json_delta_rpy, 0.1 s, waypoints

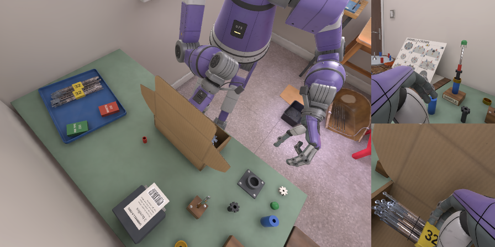R 392 10 119, 0 0 -100, 95 -30 0, 35, tips 15 21 124, 24 71 125, 6 71 125, -10 44 56. L 379 320 174, 58 -41 -71, -74 -63 -24, 54, tips 15 -12 124, 24 -81 125, 7 -81 126, -10 -40 66. Base. Camera 754 92 686, -51 -16 -85, -46 88 11

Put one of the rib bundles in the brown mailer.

{"right": {"position": {"x": 0.0, "y": 0.0, "z": -40.0}, "grip": 0.21, "thumb": {"thumb_x": 0.8, "thumb_y": 16.2, "thumb_z": -2.9}, "index": {"index_x": -1.1, "index_y": -9.1, "index_z": -1.7}, "middle": {"middle_x": 0.1, "middle_y": -7.9, "middle_z": -2.4}, "ring": {"ring_x": 0.0, "ring_y": 0.1, "ring_z": 0.0}}, "left": {"position": {"x": -0.2, "y": 0.0, "z": 0.0}, "rotation": {"roll": -0.1, "pitch": 0.1, "yaw": -0.4}, "grip": 0.57, "thumb": {"thumb_x": -0.1, "thumb_y": -0.1, "thumb_z": 0.0}, "middle": {"middle_x": 0.0, "middle_y": -0.6, "middle_z": -0.1}, "ring": {"ring_x": 0.0, "ring_y": -0.2, "ring_z": -0.3}}, "base": {"forward": -0.1, "left": 0.0, "turn_left": 0.0}}
